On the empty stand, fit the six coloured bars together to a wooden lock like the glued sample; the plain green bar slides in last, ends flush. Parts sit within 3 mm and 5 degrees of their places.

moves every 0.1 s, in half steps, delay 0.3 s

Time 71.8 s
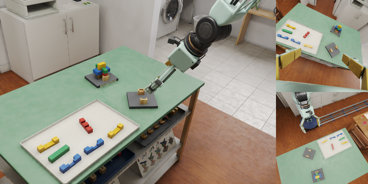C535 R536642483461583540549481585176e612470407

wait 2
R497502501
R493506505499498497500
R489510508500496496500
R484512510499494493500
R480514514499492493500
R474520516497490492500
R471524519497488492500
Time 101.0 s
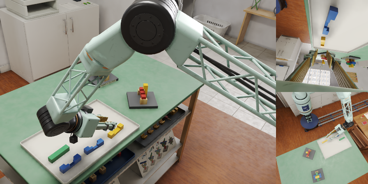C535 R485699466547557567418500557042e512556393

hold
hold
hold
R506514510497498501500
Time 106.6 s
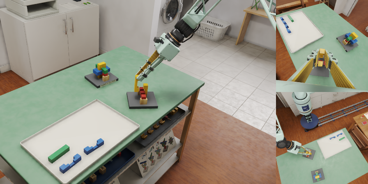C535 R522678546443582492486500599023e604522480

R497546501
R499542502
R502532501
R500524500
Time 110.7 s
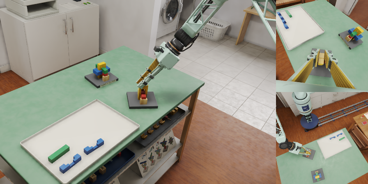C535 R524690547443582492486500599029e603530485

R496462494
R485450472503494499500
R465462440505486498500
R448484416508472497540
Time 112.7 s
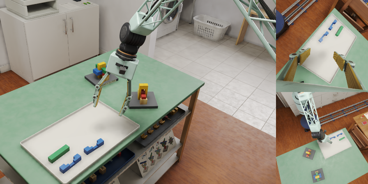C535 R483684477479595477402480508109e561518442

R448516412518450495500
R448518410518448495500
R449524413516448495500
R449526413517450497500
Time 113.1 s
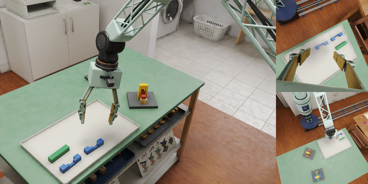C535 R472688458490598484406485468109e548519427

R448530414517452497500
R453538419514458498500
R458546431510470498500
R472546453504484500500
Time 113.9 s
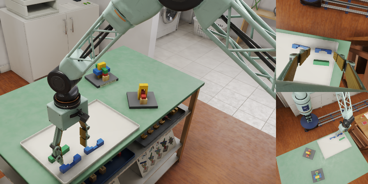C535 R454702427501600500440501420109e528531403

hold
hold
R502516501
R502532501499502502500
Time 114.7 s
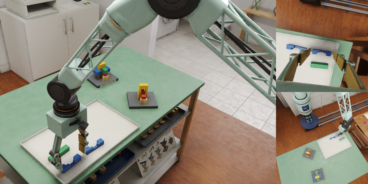C535 R454709427500600500439500421109e526535404

hold
R500504500
hold
hold
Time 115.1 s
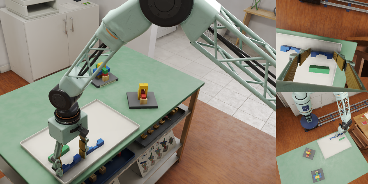C535 R454716427500600499439500421109e524539405

hold
hold
R500500500500500500477
hold
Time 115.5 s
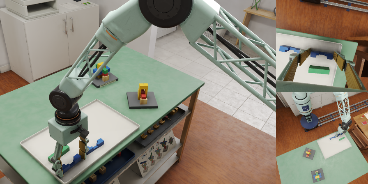C535 R454716427500600500439499421109e524539405

hold
hold
hold
hold
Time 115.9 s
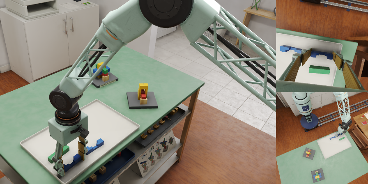C535 R454716427500600500439500421095e524539405

R502486501
R502460505500498500500
R512436521500492500500
R526430546500482500500
R542438569498470499500
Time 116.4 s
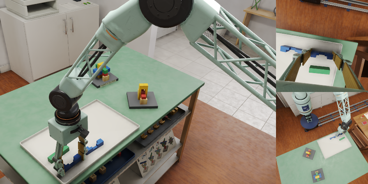C535 R454714427500600500439500421095e525536404

R548446579499458497500
R547456586499450497500
R551464587502448496500
R552470590501448498500
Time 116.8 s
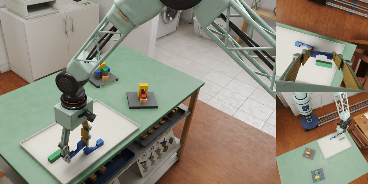C535 R460700438498600500453499411095e535526411

R552472588503446499500
R553476591503446499500
R553476591504448497500
R553478593502448496500
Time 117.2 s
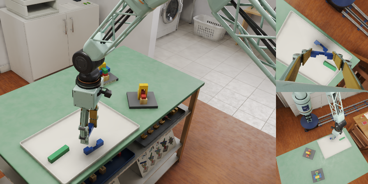C535 R471693456499600499491499400095e544521422

R553480593501446498500
R554484594503446499500
R555484592503448499500
R553486591503448499500
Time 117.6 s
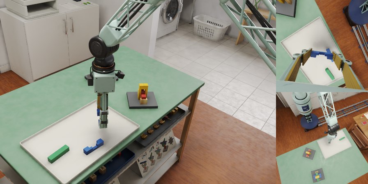C535 R482688475499600499531499405095e553518433

R554486594503446499500
R555488596503446499500
R556488594503448499500
R554490594503448499500
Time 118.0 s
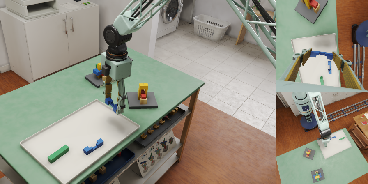C535 R494684495499600499566500425095e561518444

R554492594503448499500
R553494595503448499500
R553496595503448499500
R554496594503448499500
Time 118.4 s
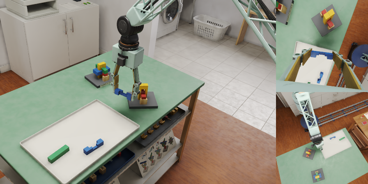C535 R505682515499600499590500456095e569520454

R556500594504450500500
R552504588504458500500
R547506581504472500500
R536514562503484499500
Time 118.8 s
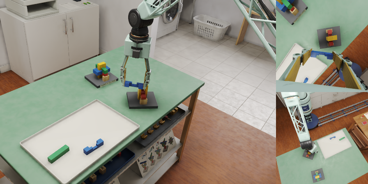C535 R517681535500600498600500494095e577525465

R524522538
R509522518
R502514505
hold
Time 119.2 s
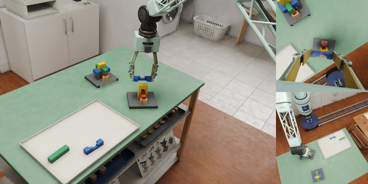C535 R526683551500600498599500514095e581530474

hold
hold
hold
R500502500
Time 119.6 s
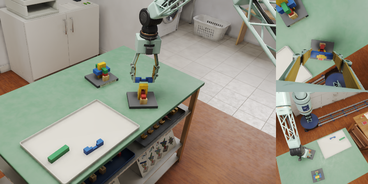C535 R527686552500600500599500513095e581531474

hold
hold
hold
hold
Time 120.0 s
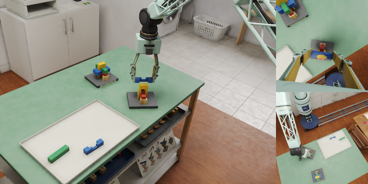C535 R527686552500600500599500513095e581531474

R500504500
R500508500
R499512502
R501512503
R502512501
R500510500
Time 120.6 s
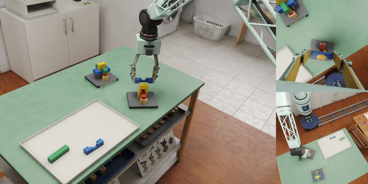C535 R527687552500600500599500513095e580532475

R498510499
R500510500
R500512500
R500512500
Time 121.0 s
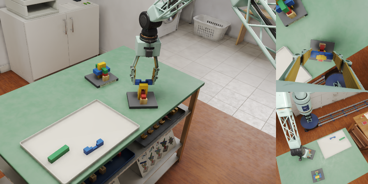C535 R527690552500600500599500513095e580533475

R500512500
R501512498
R501512498
R500512500
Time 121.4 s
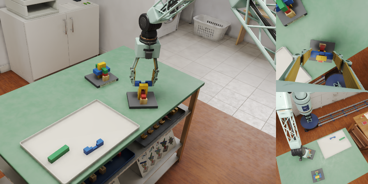C535 R527692552500600500599500513095e580535476

R500510500
R500510500
R500512500
R500512500
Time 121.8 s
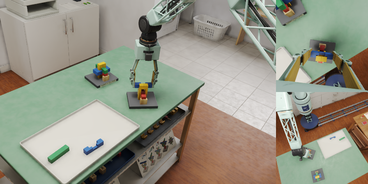C535 R527695552500600500599500513095e579536477

R500510500
R500510500
R500512500
R501512498
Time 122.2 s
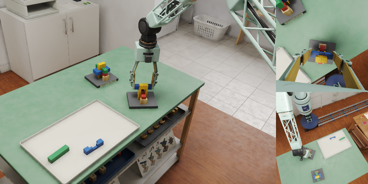C535 R527697552500600500599500513095e579538477

R501510498
R500512500
R500512500
R500512500
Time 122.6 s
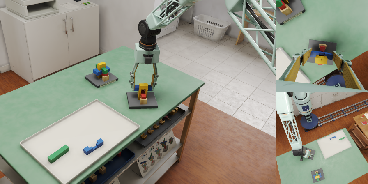C535 R527700552500600500599500513095e578539478

R500512500
R500512500
hold
hold
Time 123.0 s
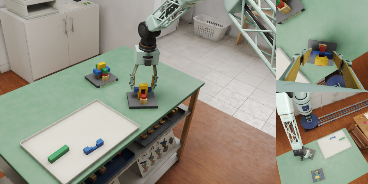C535 R527702552500600500599500513095e578541479

hold
R500500500500500500512
hold
hold
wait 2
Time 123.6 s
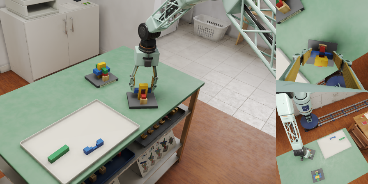C535 R527703552500600500599500513095e578541479

hold
R500488500
R500462500
R495436491
R487422476500498500500
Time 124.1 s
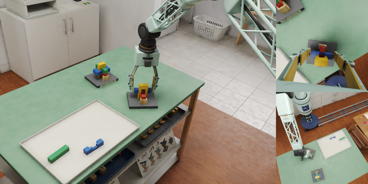C535 R527703552500600500599500513107e578540479

R475430452500494500500
R463450426500488500500
R456472409503484499500
R451484405503482499500
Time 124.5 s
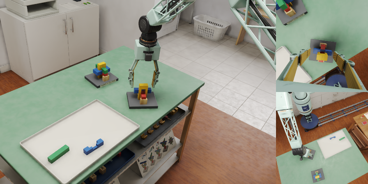C535 R525690549499600501599501514107e579530472

R452488403502480501500
R452494403502480501500
R452496403501480503500
R450500402499480502500
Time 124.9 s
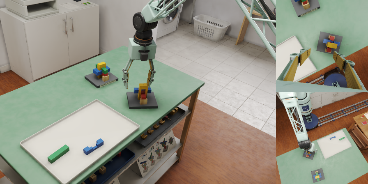C535 R516683530499600504597500526107e574520458

R451504405499480502500
R450506402501482503500
R450506402501482503500
R451508405502480501500
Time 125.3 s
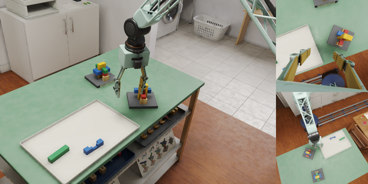C535 R506683509497600506592501540107e567514446

R451512405502480501500
R451516405501480503500
R451518405501480503500
R453522406501482503500
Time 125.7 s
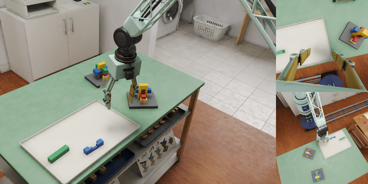C535 R495685489495600508585500553107e560512433

R450528406501482503500
R453534410501480503500
R456542418501482503500
R466550434498488504500
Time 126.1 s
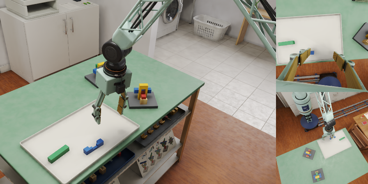C535 R485689468493599510577499564107e552512422

R476552455498494504500
R486548478
R496532494
R499518502497498501500
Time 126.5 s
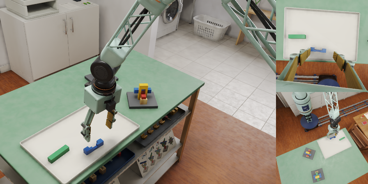C535 R476699452491599510569499572107e543518415

hold
hold
hold
R500516500
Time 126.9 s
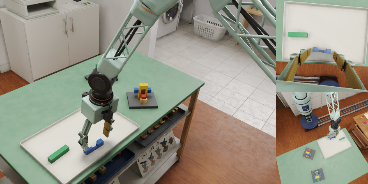C535 R475705451490599510568499573107e541521416

R498532499
R497542501
R497538501
R499532502501500503500
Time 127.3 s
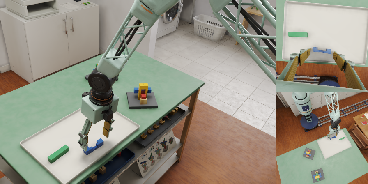C535 R475706451490599509568500573107e539523417

R500528500
hold
R500504500
hold
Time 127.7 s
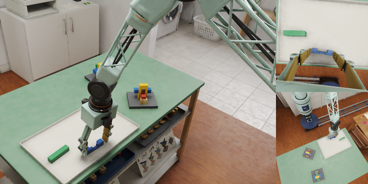C535 R475714451490599509568500573107e536529418

R500500500
hold
hold
R500498500
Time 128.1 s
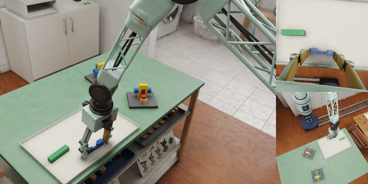C535 R475716451489599510568500573107e536529418

R500496500500500500479
hold
hold
hold
R500500500
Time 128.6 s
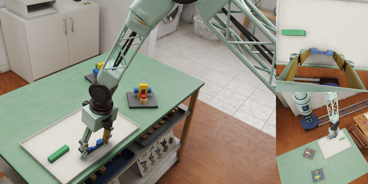C535 R475715451489599510568500573106e536528418

hold
R500496500
R501474503
R505448507500502500500
R518430527498506499500
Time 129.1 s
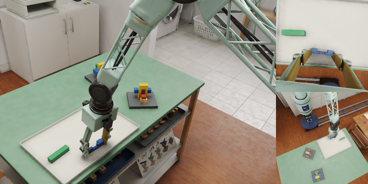C535 R475715451489599510568500573095e536528418

R529428550498512499500
R541434567499516497500
R545444576499518497500
R549456582501520498500
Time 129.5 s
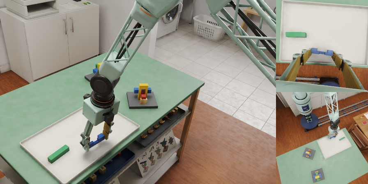C535 R477704455489599510571500571095e544519419

R552462586501520498500
R551466587503520499500
R551470587501522498500
R552472590501522498500
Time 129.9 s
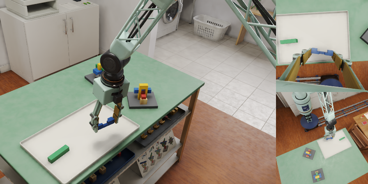C535 R487692471491599510580501560095e555512427

R552476590504520497500
R553480591504520497500
R554480589504520497500
R553482591503520499500
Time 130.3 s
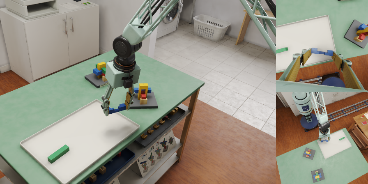C535 R497686490492599511588502548095e564510436

R553486591503520499500
R553490591503520499500
R553490591503520499500
R553494591504520497500
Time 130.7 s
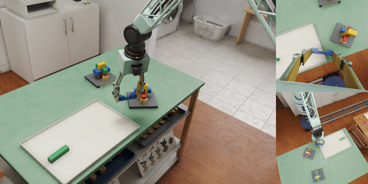C535 R509682509494599512594501534095e572510445

R554498589504518497500
R549504582503514499500
R540508569504510500500
R528518547
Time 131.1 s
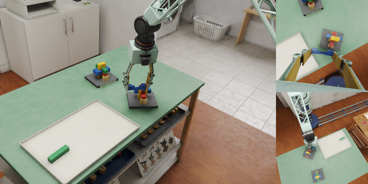C535 R520680528497599513598501520095e579513455

R514524527503502499500
R506518510
R502512501503500499500
hold
